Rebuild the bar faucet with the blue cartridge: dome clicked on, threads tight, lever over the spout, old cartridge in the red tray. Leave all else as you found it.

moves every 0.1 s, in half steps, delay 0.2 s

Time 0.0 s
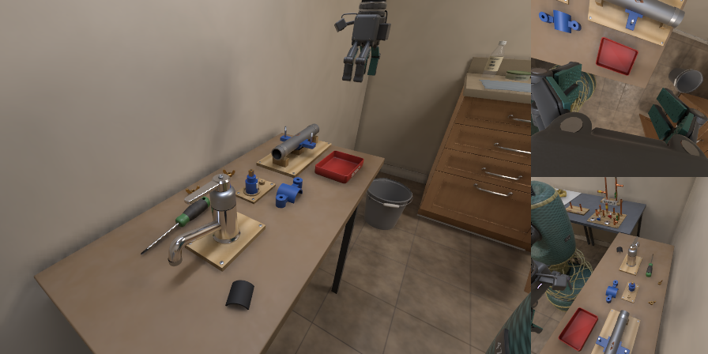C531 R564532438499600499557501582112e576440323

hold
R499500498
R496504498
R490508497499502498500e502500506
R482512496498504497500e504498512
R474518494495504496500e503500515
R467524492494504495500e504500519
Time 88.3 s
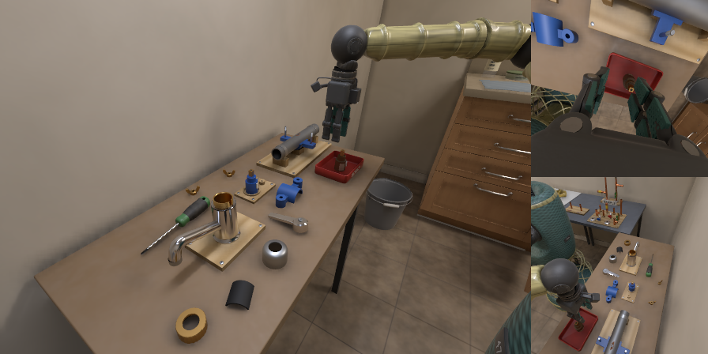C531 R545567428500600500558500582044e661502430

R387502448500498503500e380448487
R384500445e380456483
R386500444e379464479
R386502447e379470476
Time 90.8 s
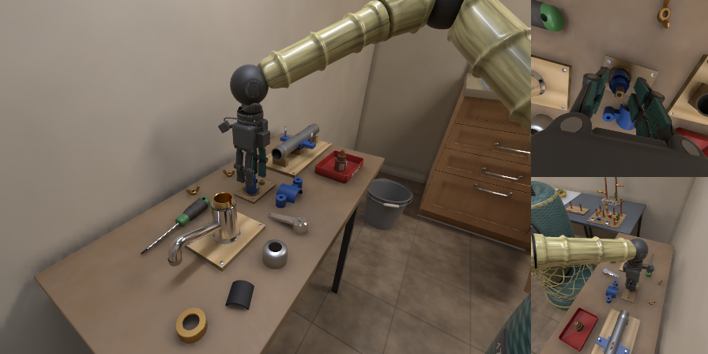C531 R490588401500600500557500582044e601488422

hold
R498498501500500500460
R498500501500500500460
R499500498500500500460
hold
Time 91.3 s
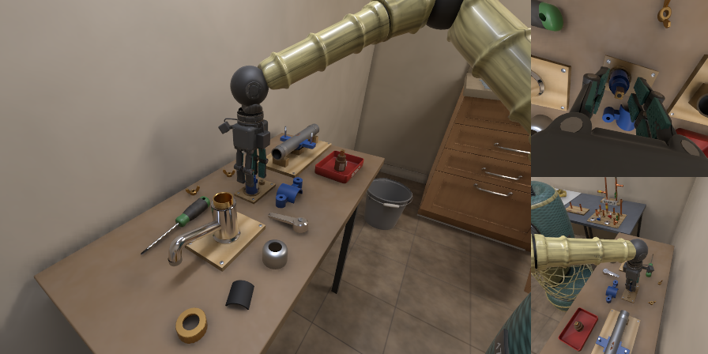C531 R490588401500600500557500582022e601488422

hold
hold
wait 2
R500488500
R500470500e509494499
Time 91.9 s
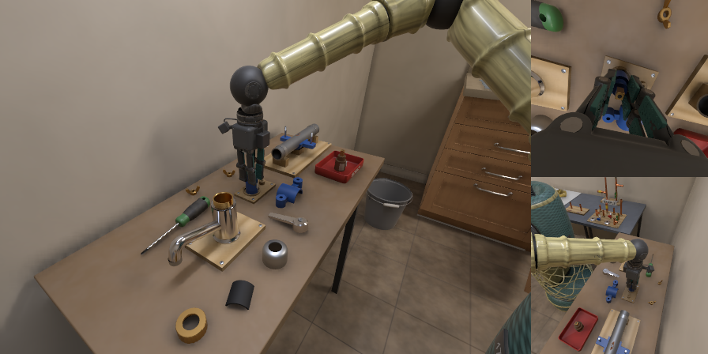C531 R490588401500600500557500582022e601488422

R498442494e513484493
R498412487e516472484
R492394471e510462473
R487394450e498456467
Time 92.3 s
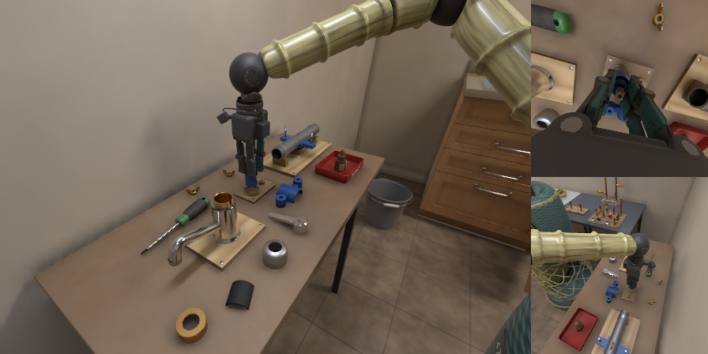C531 R490576400499600500557500582022e603484420

R480410428e482456461
R474436405e466458456
R469462392e453464452
R466482384e445470451
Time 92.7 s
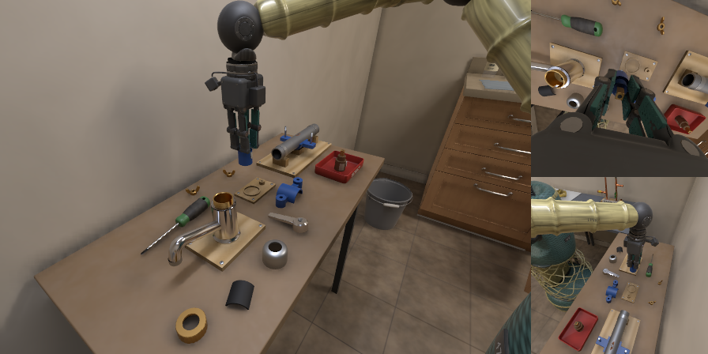C531 R486556385500600500557500582022e600474411

R470500389e445478454
R473516404e448486461
R482526434
R492528469
